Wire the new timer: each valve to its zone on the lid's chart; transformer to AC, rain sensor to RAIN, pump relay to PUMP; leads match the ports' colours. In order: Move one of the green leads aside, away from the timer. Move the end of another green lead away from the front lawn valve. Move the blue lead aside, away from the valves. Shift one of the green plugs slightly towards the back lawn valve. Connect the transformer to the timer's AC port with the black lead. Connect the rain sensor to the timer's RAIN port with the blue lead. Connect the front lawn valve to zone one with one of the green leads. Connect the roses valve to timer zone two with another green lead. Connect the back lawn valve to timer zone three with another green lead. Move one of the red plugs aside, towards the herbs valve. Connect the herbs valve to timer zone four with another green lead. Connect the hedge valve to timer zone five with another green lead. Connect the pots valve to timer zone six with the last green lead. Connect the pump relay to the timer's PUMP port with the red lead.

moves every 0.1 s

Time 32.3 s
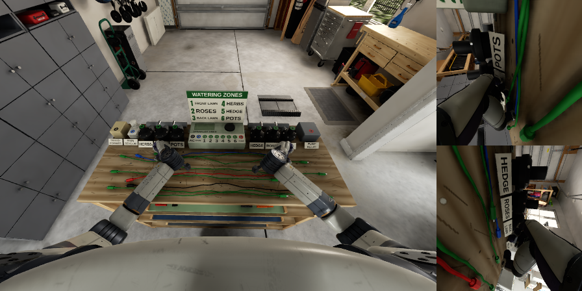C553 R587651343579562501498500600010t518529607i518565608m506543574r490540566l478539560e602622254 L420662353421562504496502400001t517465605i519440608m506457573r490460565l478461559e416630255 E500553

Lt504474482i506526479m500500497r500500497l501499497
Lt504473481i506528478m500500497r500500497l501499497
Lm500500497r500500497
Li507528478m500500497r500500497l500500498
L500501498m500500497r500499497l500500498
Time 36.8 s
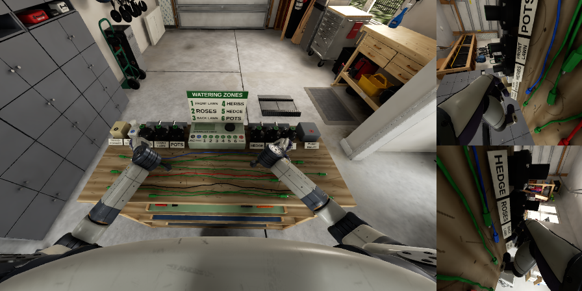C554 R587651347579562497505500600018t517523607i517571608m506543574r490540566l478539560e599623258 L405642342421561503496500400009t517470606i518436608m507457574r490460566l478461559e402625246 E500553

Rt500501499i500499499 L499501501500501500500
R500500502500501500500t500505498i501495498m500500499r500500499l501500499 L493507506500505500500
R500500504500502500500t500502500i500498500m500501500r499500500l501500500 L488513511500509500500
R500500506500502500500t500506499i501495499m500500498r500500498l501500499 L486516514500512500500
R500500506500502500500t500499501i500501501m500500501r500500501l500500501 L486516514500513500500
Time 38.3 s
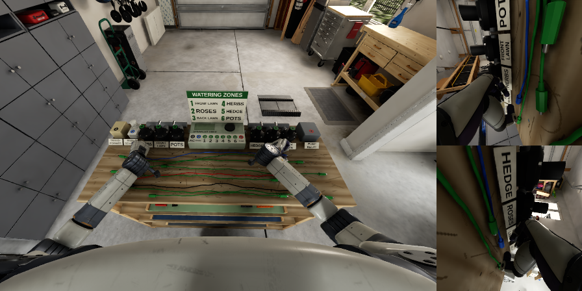C554 R587657350578562493509500600015t517526606i517568608m506543574r490540566l479539560e595625261 L397656351424562522472500404009t517471606i518436608m507457574r490460566l478461559e393620242 E500553

R500515500 L500515500
R500512500 L500511500
R500509500 L501507503
R500508500t500505500i500495500 L503504507
R500507500 L504501513
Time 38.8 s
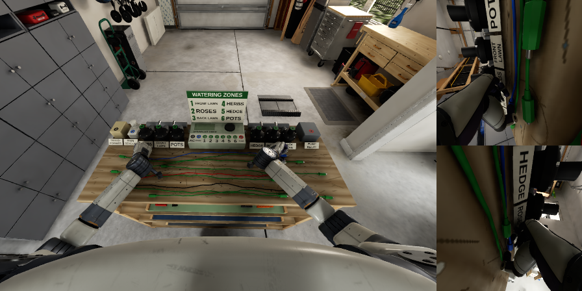C553 R588662350579561493509499600012t516527606i517566608m506543574r490540566l479539560e594626260 L398661352424562522472500404009t517471606i518436608m507457574r490460566l478461559e395621243 E500553

R500506500i501495500 L504500515
R500506500i501495500 L503502511
L502505505t500495500i500505500
Rt502502500i501495500 L500506500t501500500
Rt502503500i501494500 L499506498t500501500i500505500
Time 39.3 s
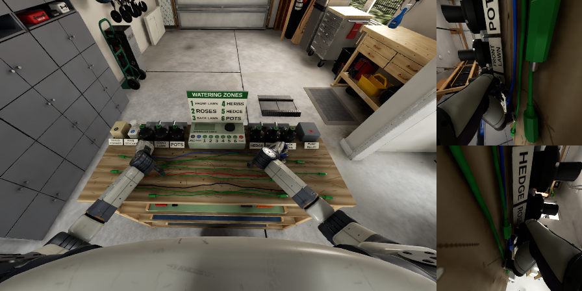C553 R587662350579561494509498600008t516531606i518564608m506543574r490540566l479539560e593626261 L399662356424562522472500404006t517469606i518439608m507457574r490460566l478461559e398623246 E500553

Rt501503500 L499505499i500505500
Rt501503500i501494499
Rt501503500i501494499 Li501505500
Rt501503500 Li501506500
Rt501501500i501494499 L499505498
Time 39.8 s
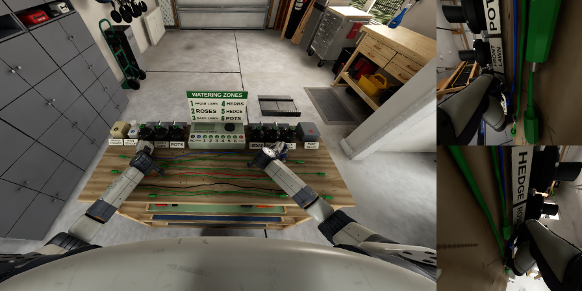C553 R587662351579561494509498600003t517534607i518561609m506543574r490540566l479539560e593626261 L399662356424561523472501404006t517471606i518443608m507457574r490460566l478461559e398623246 E500553

Rt501497500 Li501506499
Rt502509495i502488494m500500498r500500498l500500498 Li501506499
Rt504521487i505479486m500500497r500500497l501500497 Li500501499
Rt505529480i507474479m500500497r500500497 Lt501488495i502511493m500500499r500500499l501500499
Rm500500497r500500497l501501497 Lt503477488i505520484m500500497r500500497l501500497
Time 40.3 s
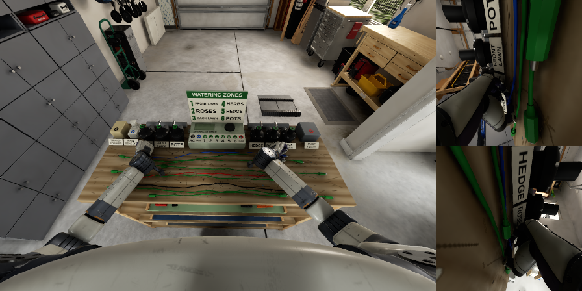C553 R587662351579561494509498600001t517535606i518560608m506543571r490540563l479539557e593626261 L398662356424561523472501404003t517469606i521444608m507457574r490460565l479461559e398623246 E500553

Rt505528479i507473478m500500497r500500497 Lt504471482i506526477
Rm500500497r500500497l501500498 Li504527476m500500497r500500497
Ri507472478m500500497r500500497l500500498 Lt504471480i507529475m500500497r500500497l501500498
Li507530474m500500497l501499498
Rt505527479m500500497r500501497l500500498 Lm500500497r500500497l500499498
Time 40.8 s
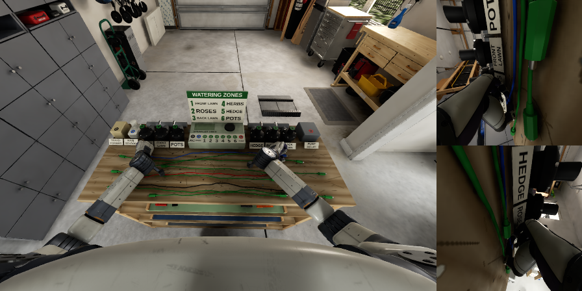C553 R587662351579561494509498600001t517536606i518561608m507544567r490540559l479540554e593626261 L399662356424561523472501404002t517466607i519443609m507457569r490460561l479460555e398623246 E500553

Lm500500497r500500497l500500498
R500505499m500500497r500501498l500501498 L499504501
R500499499 L500499500m500500497r500499498l500499498
R501493499 L500492500
R502485499m500501499r500501499l500501499 L500485500t504474480m500499498r500499498l500499498
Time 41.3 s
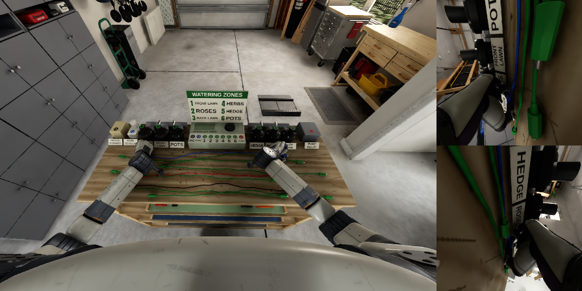C554 R588660349579561493509500600001t517536606i518561608m507544564r490541557l478541552e594625259 L399660355424562522472500404001t517466607i519442610m507457564r490459558l479459552e397622245 E500553

R502479497t504524483i506474482m500501498 L502479498t503478483i506528477m500499498l500499498
R503475495t503520486i505477485m500501498r500501498l500501498 L504476495500499501500t503482487i506525481m500500497r499499497
R506473493t502516490i504481489m500501498e513493500 L506473493t502486490i505521485m500499497l500499498
R510472491t502514492i503484491r499501499l500501499 L510472490500497500500t501488492i504519488r499499499e496496501
R513472488500499500500t502514491m500501500r499502500 L514471486500495500500i504518488m500499500r500498500l500499500e500499501
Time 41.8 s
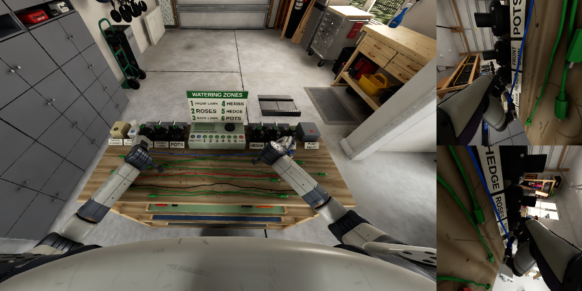C554 R590648347579561493509500600002t517535607i518560609m507545561r490542555l478542550e599623259 L401648352424561521474500403003t520467608i518443609m507455561r490458555l478458550e395620245 E500553

R517473483500498500500 L518473482500494500500
R522477477500498500500 L521477477500492500500t499486490i504518487m500500501l500500501
R526483473499498500500 L525483472500490500500t499482488i505521485m500500501
R528491470499497500500 L527490469500490500500t500479486i506523482
R529499468500497500500m500499501r500499500l501499501 L528499467499490500500t500477483i506526479
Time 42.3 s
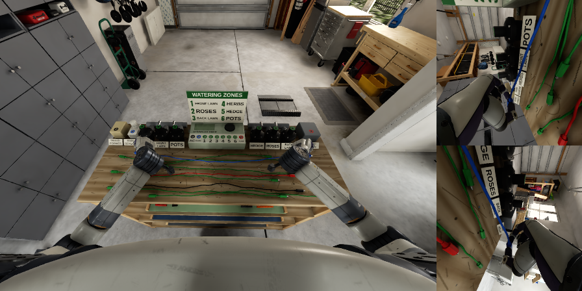C554 R601638335579561496504500600002t518535606i520559609m506546562r490544555l478543550e613616248 L412638339422562510488501401003t519467608i518444609m507455562r490457555l478458550e401625245 E500553

R527507468500498500500 L527508467499491501500t501474481i507527476
R524516470500499500500 L525516469500493501500t502472478i508529473
R521522474 L521522473500496500500
R517526477 L516527476500498500500t501475481i507528476
R514528480 L511529480t500479484i506525480m500499499r500499499l500500499e503503482
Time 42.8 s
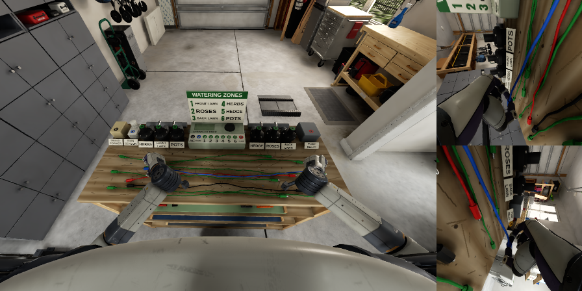C554 R613648320579562498502500600002t518535606i520559609m507545562r490543556l478542550e624606231 L425648323421561502498500400002t520467608i518443609m507455562r490457555l478458550e410630236 E500553

R510528484 L507529484t499483488i505522484m500499498r500499498e500501485
R508526488 L504526489t498487490i504518487r500499499
R505523492e501498494 L502523491t498488491i504518488m500501500l501500500
R503520493e500500496 L501520494m500501501r500500501l501500501
R502516496500499500500 L500517495
